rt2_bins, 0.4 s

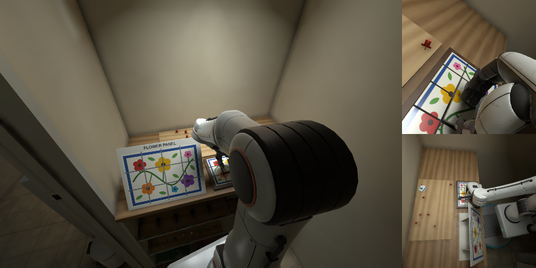R 441 -202 913, 0 0 -100, -14 -99 0, 34, tips 21 40 176, 33 94 177, 9 97 178, -14 61 80, -31 59 72. Base. Camera 20 123 1517, 72 -30 -62, -39 -92 0

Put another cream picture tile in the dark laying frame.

0 127 128 122 128 128 127 219 128 128 128 128 128 128 128 128 128 128 128 128 128 128 128 128 128 128
